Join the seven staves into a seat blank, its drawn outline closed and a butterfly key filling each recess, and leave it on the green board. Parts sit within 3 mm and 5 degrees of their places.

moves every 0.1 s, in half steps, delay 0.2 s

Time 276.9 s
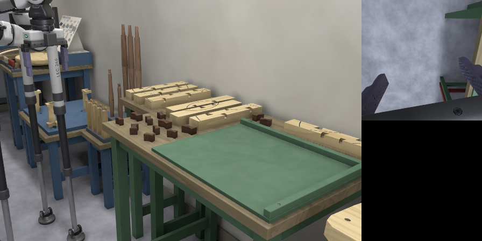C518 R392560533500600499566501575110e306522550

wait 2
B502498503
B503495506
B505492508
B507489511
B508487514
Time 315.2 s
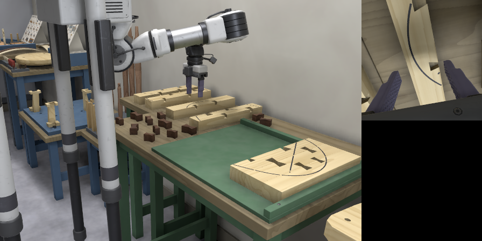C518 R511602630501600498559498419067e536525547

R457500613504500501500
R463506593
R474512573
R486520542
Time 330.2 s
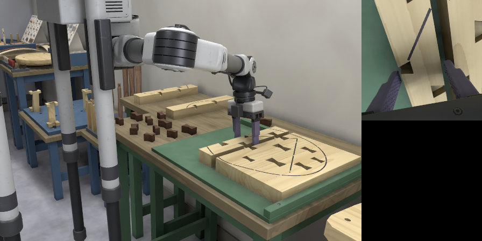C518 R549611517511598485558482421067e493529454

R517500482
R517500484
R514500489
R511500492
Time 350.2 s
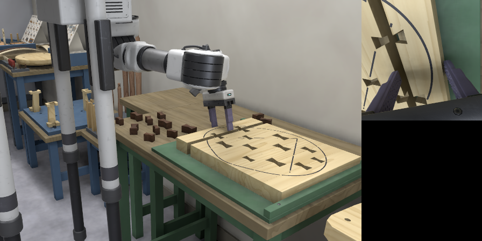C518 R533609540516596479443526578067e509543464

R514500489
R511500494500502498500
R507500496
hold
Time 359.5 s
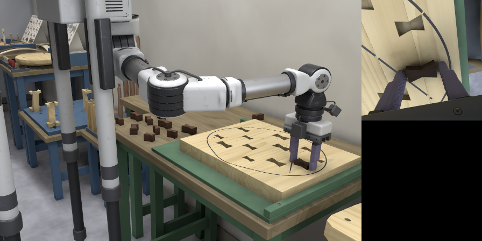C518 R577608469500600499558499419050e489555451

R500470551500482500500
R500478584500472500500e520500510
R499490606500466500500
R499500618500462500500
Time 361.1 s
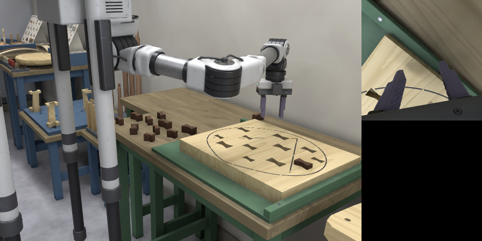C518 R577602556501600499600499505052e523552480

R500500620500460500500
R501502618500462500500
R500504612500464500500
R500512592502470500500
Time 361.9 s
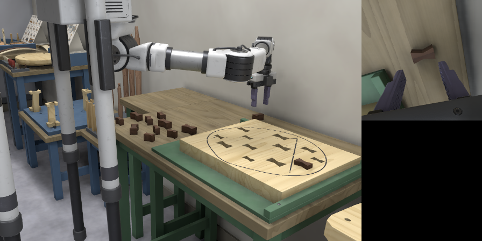C518 R576607600501600499585500553052e538550518

R500508500500500500500
hold
hold
R502516500
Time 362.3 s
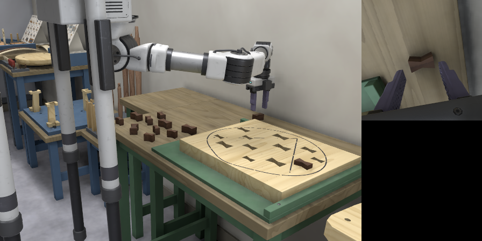C518 R576610601501600499584499554052e538552519

R502532500
R500536500
R500528500500500500460
R500514500500500500460
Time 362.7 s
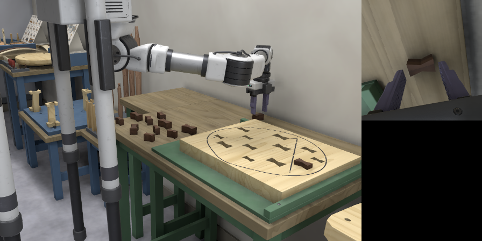C518 R576615601501600499584499554052e537554520

R500504500500500500460
hold
R500500500500500500460
R500500500500500500490
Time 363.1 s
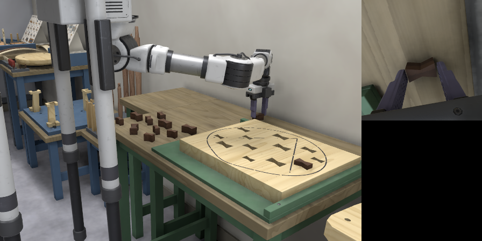C518 R576618601501600499584499555041e537556520

R500494500500500500490
R500468500500500500490
R502438498500502500500
R502416481500508500500e501468484
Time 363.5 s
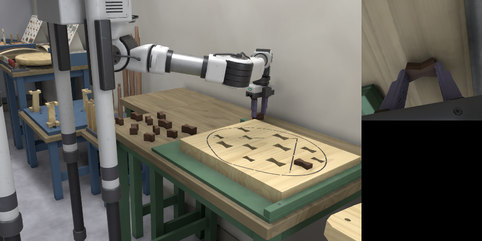C518 R576616601501600499584499555041e537556520

R504412458500516500500
R507444423500530500500
R509482392500544502500
R512500377500550502500
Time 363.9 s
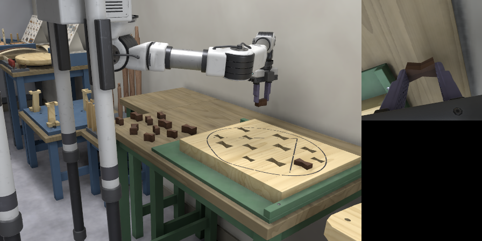C518 R577599595502600500589498546041e537549516

R512502377500550502500
R513500379498550500500
R513500379498550500500e458508421
R513500379500550500500e455512425
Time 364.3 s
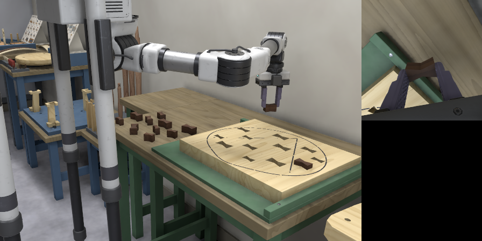C518 R580599568501600500599499511041e531548495

R513500379500550500500
R512500377498550500500
R512502377498550500500
R513502379500550500500
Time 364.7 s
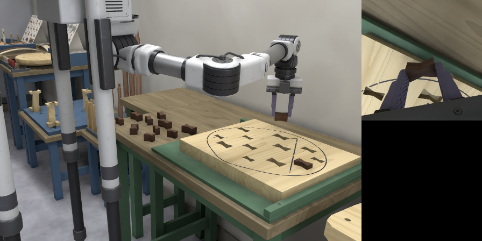C518 R583598542501600499596499473041e522550479

R513500379500550500500
R513500383500548500500
R513500389498544500500
R510500408498538500500e475502478
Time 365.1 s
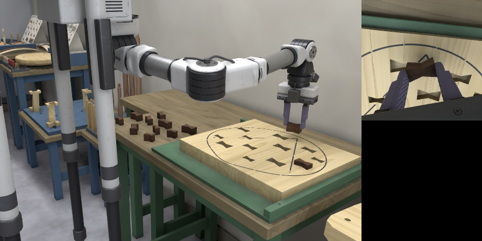C518 R586599515501600499579499439041e512550467

R506502427500530500500e483506485
R504510456500518500500
R504514479500508500500
R503512493
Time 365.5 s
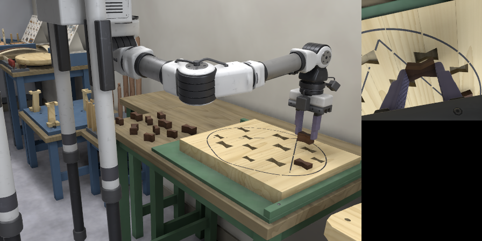C518 R588599496500600499560499420041e506551461

hold
hold
hold
R507512507
R515522511
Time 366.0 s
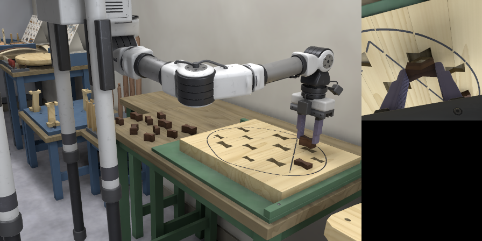C518 R588601495500600499559499419041e505551461

R512522510
R505518503500500498500
R500518500
R500520498
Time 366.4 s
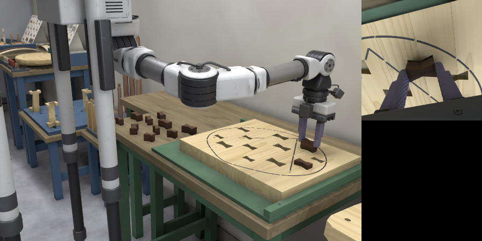C518 R590605496500600499559499419041e507553463

R500514500
hold
hold
R500502500500500500510
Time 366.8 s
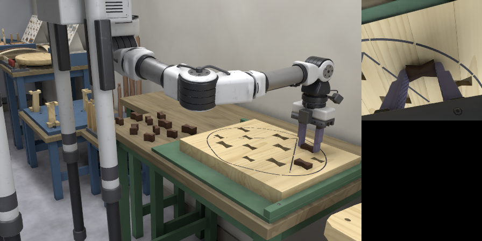C518 R590608496501600499559499419041e507555463

R500502500500500500508
hold
hold
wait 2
R500492500
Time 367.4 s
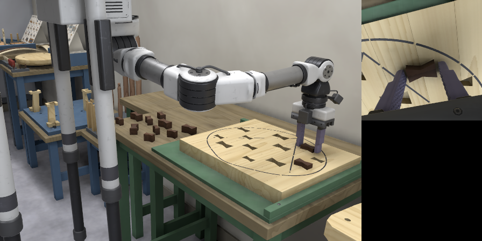C518 R590608496501600499559499419049e507555463

R500480500
R489472516
R471472549
R452478579502500502500
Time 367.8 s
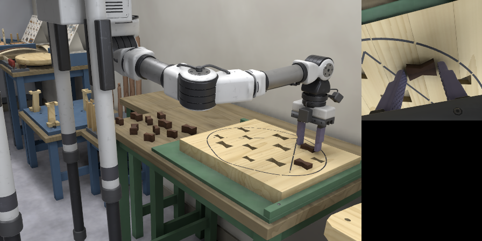C518 R590606496501600499559498419049e507554463

R440490600e500512502
R436498609e508514509
R434502611e515514515
R434502611e523510522
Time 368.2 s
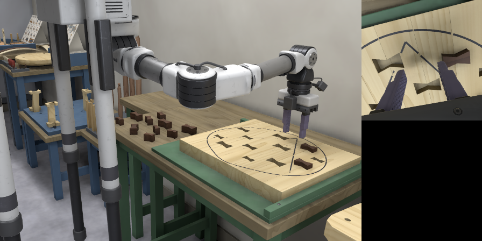C518 R581602512501600500559499419049e506553462

R432502611500498502500
R432500609e534476528
R429500606e537470531
R425500603e538490539
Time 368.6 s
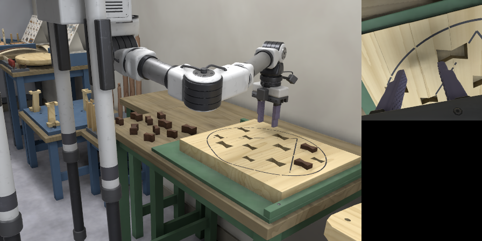C518 R566602536501600500559499419049e510555466

R420500602e540506547
R415500596500498502500e541508551
R410500591e542506557
R405502584500500500503e541506561
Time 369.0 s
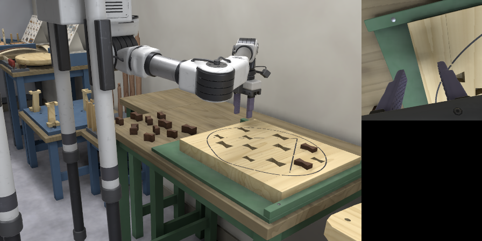C518 R550602559501600500559499420049e519552475

R401502579500500500500e540504567
R398500573500498502504e539502572
R393500568e537506582
R388500563500500500504e536508589
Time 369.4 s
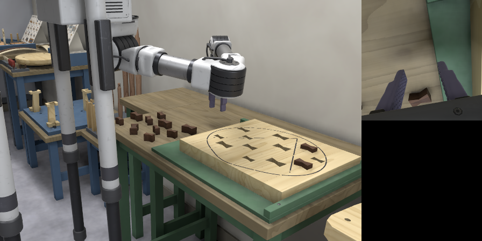C518 R526602580501600500560499420049e530553493

R387500555500500500500e531506596
R383500548e526508601
R380500542500498502500
R379500536500498502504
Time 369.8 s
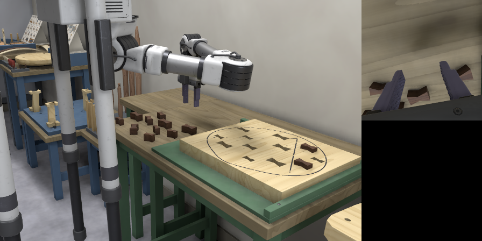C518 R504602592501600499560499420055e535554508

R378500530
R378500524500500500500
R380502520e488486635
R397512516500498500503e481470620
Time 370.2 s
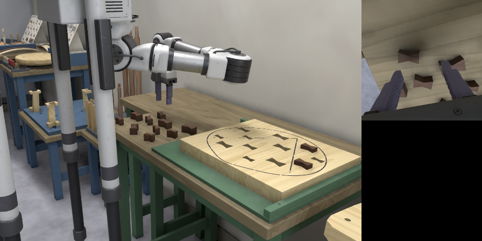C518 R477602600500600500561500421059e538555534

R425530511
R454536507
R478532502
R494522501
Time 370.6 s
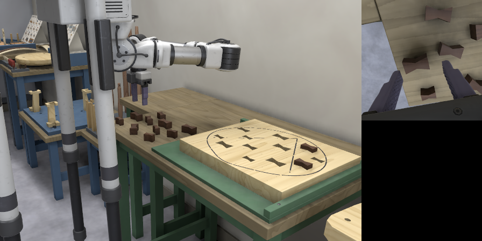C518 R455605603501600500562499422062e534551560

R500510500
hold
hold
R502516502
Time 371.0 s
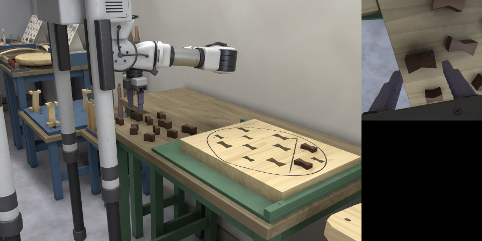C518 R452610604501600500562499421062e532554563

R503532504502500502500
R501534504
R500528502500500500460
R500516500500500500460
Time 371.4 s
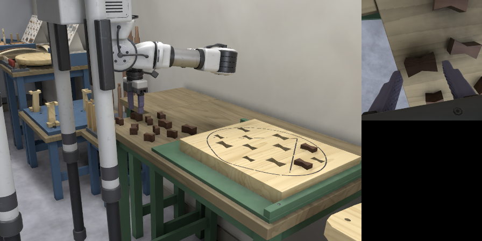C518 R452614604500600500562500422062e532555562

R500504500500500500460
R500500500
hold
R500500500500500500460
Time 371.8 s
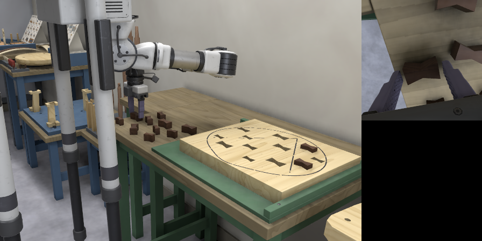C518 R452618604500600501562501422062e532557561

R500494500500500500490
R500466500500500500490
R504436499500500500490
R528418496
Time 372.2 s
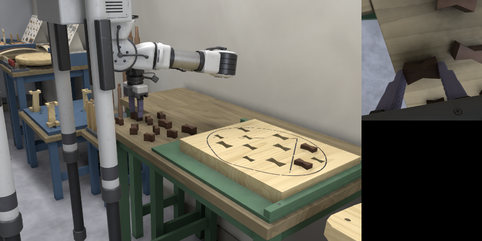C518 R452617604500600501562500422049e532557562

R557416491
R589446484e525478399
R613482482
R622498478500502500500
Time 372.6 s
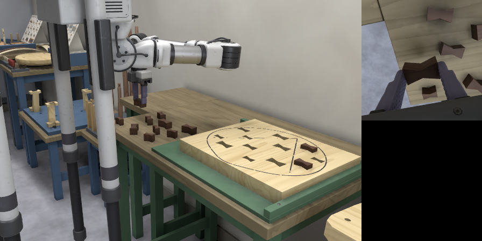C518 R459601603500600501562501421049e535548555

R623500471
R621500464500502498500
R618500458
R615500453
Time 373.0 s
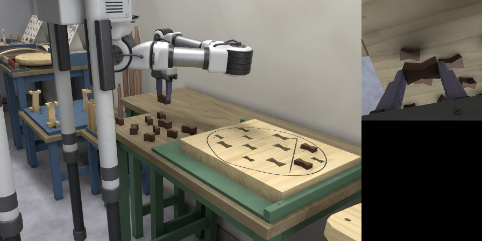C518 R488598597500600501561501421049e538548519

R614500447e468506402
R611500441500502500500
R605500434
R602500427
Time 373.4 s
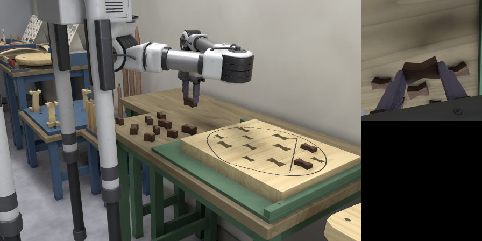C518 R510598588500600500561500421049e534549501

R599500423
R594500418500502498500
R588500411e455502440
R583500406e457500447
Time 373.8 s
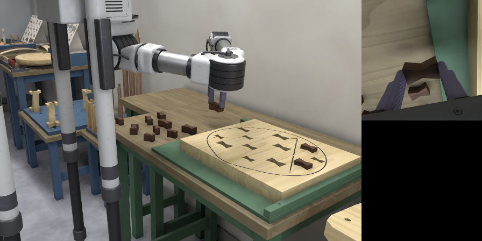C518 R533599572500600500560500420049e525549483

R579500403e458500453
R576498401
R574500400500502498500
R570500400
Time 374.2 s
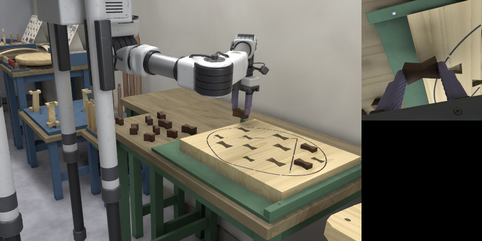C518 R552599552500600500560500420049e515549470

R567500407
R558500421
R545502438
R527510460498500498500
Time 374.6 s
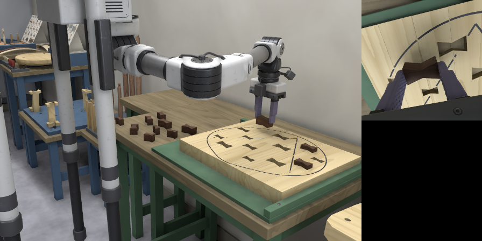C518 R568598530500600500559500419049e508548463

R513516481
R505512495
hold
hold
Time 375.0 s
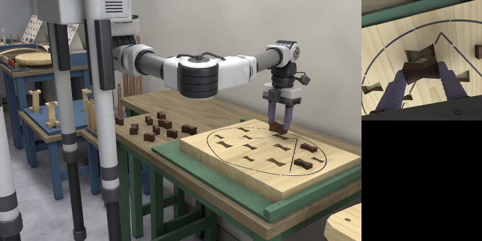C518 R574600521501600499559499419049e506548462

hold
R507506507
R515512511
R512514510
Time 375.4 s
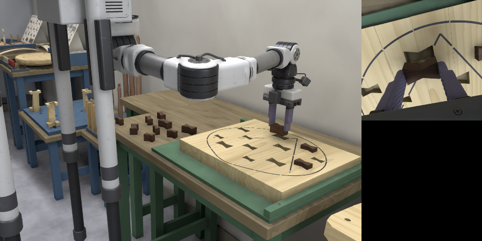C518 R575601521501600498559498419049e507548462

R507514505
R502514502
R500514502
R500518500
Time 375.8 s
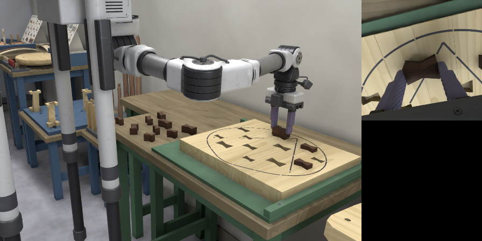C518 R577604522501600499559498419049e509549464

R500520500
R500514500
hold
hold
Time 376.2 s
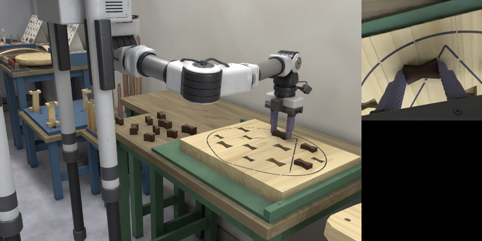C518 R577608522501600498559498419049e509551464

R500502500500502500510
R500502500500502500508
hold
hold
R500492500
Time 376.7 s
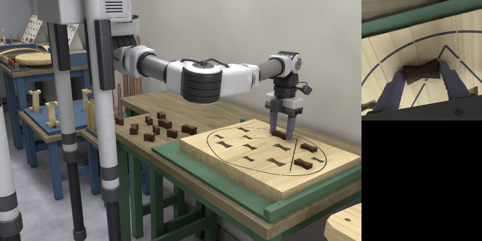C518 R577608522500600499558499419059e509551464

R500478500
R484470513e497494496
R456472537502502502500
R430480559502506502500
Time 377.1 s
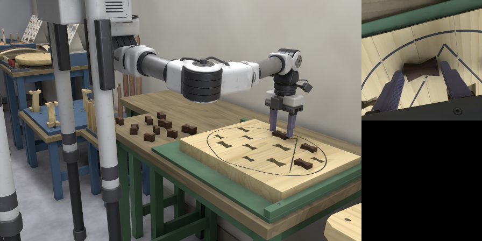C518 R577605523501600499558498419057e509550464

R412490572500506500500
R404498580500506500500
R400502583500508502500e513514514
R400502583500508502500
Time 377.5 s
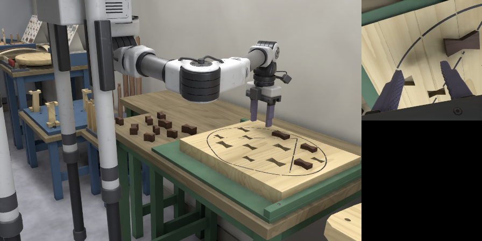C518 R558602539501600500555499416057e508550463

R400502583500508502500
R400502583500508502500
R400500583500506500500e547506552
R400500583500506500497e553508563
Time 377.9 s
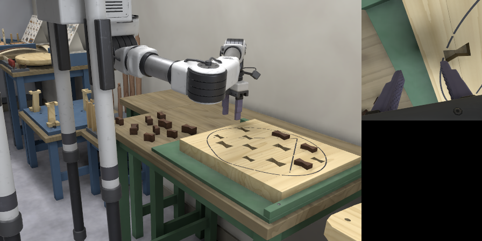C518 R539602554501600500550500413057e512552467

R402500583500508502497e556512577
R402500583500508502500
R402502583500506502500
R402502583500506500500
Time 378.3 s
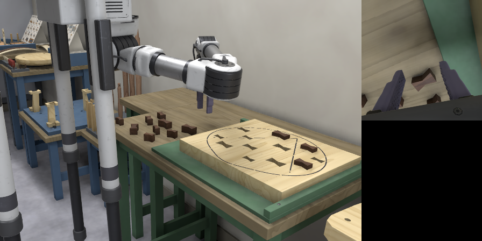C518 R517602573501600500545500411054e523553481

R402500583500508500500
R404500580500508502500e538508641
R405500578500508502500e525510646
R420512569500506500500e513510628
